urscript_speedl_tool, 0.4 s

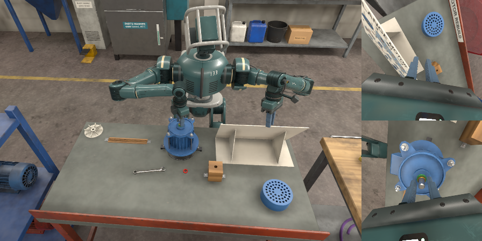R -14 855 876, 0 100 0, 44 0 -90, 28. L 391 751 754, 4 96 -27, -69 -17 -71, 19. Base. Camera 1839, -1 69 72, 100 1 0

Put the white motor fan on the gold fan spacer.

speedl(in_tool([-0.077, -0.069, -0.098, -0.01, 0.00, 0.17]), a=5) # right
rq_move(189) # right
speedl(in_tool([0.000, 0.000, 0.000, 0.00, 0.00, 0.00]), a=5) # left
rq_move(211) # left
set_base([0.000, 0.000, 0.000])
